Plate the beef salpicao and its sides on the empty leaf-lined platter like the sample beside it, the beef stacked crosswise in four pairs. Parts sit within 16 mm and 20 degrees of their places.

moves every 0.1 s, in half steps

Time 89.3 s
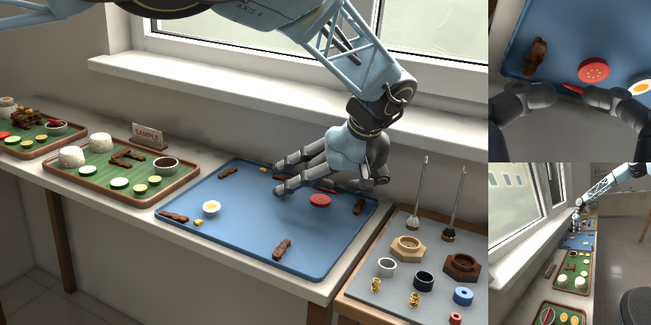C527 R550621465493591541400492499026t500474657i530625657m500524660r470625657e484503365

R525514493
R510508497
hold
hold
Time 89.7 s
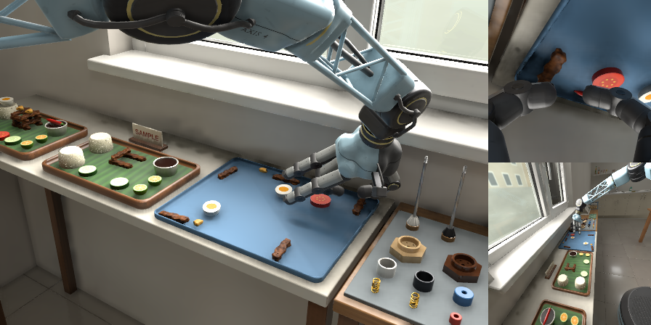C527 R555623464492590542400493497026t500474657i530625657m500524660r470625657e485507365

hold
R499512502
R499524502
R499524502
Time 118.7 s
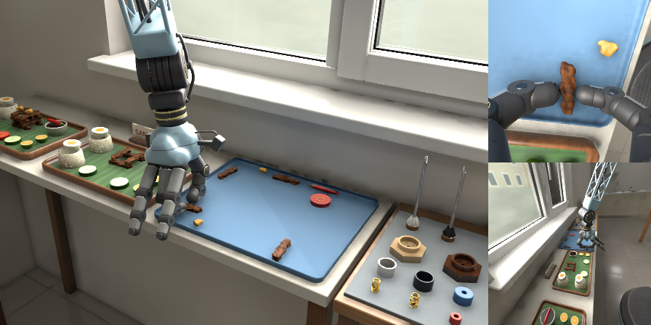C527 R473629459513599490457496410016t500478659i530624657m500516660r470624657e445457418

Rt500505499m500495500
Rt500501499m500499499
Rt500501499i500499501m500497498r500498502
Ri500496503r500495504
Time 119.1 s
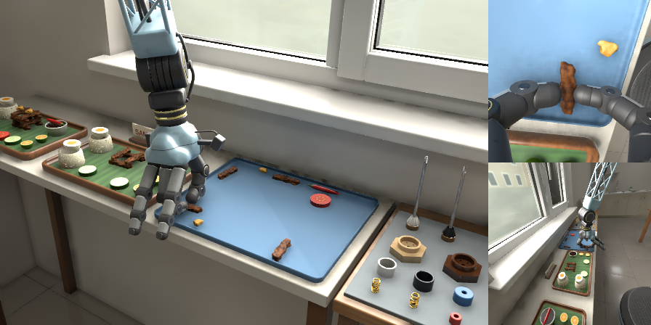C527 R473629459513599490457496410012t500480658i530624657m500514660r470624657e445457418

Rt500502499i500495504m500496498r500494505
Ri500495504r500493506
R500498500t500501499i500494505m500497499r500495504
R500494500i500494504r500495504
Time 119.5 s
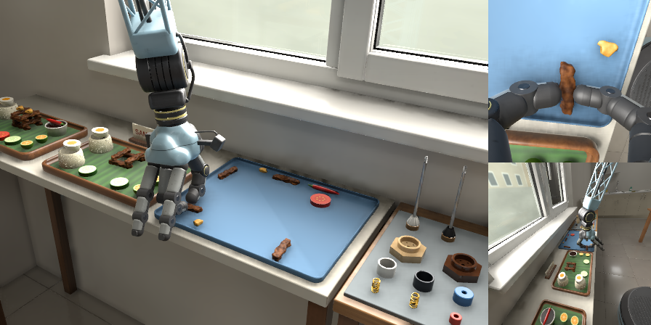C527 R473629459513599490457496410011t500479658i530618662m500514660r470617663e445457418

R500492500i500496503r500498502
R497488500i500499500m500498499
R493478507i500502499r500501499
R483468517i500502498r500502498
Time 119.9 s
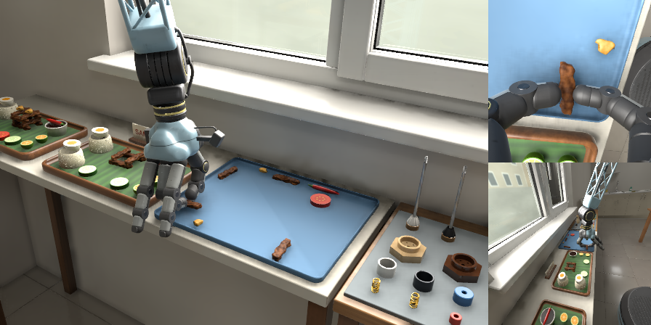C527 R473626459513599490457496410012t500479658i530615665m500514660r470615665e444455417

R465466536i500502498e471476514
R447472553500502500500t500501500i500502499
R435478564500504500500
R433484568500506500500
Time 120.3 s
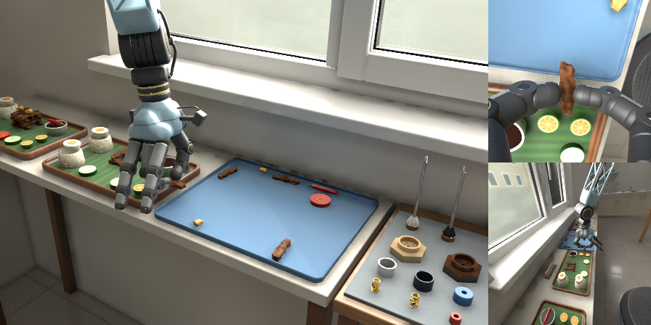C527 R463620469513599490455497411012t500479658i530619662m500514660r470617663e438451421

R431486569500506500500i500502499r500501499
R428488571500506500500i500503498
R429488570500504500500
R432490569500504500500
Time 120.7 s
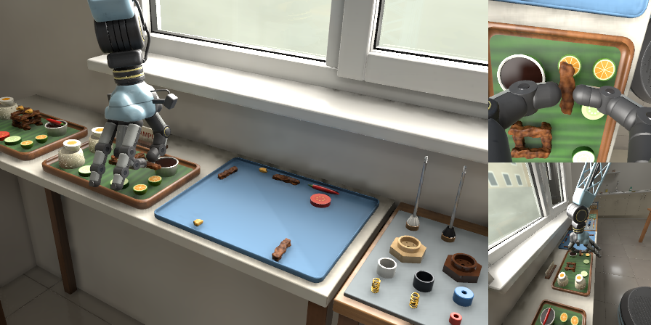C527 R450618482512599489452497412012t500479658i530620662m500514660r470618662e429451430

R433494568500506500500i500500499
R434498566502506501500i500498501
R444502556
R457508543500502500500
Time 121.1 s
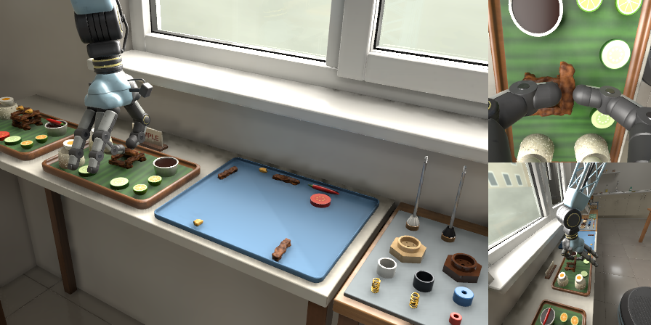C527 R434617497512599489449497414012t500479658i530619661m500514660r470618662e423454438

R473514528500502500500
R485520514
hold
R500504500
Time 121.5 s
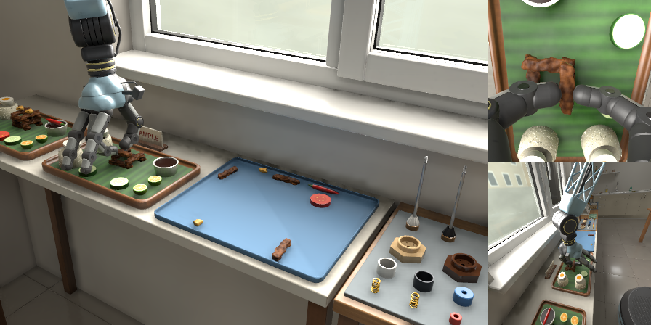C527 R430620501512599489448496415012t500479658i530619661m500514660r470618662e421457442

hold
hold
R503506500m500499500
R503510500t500501500
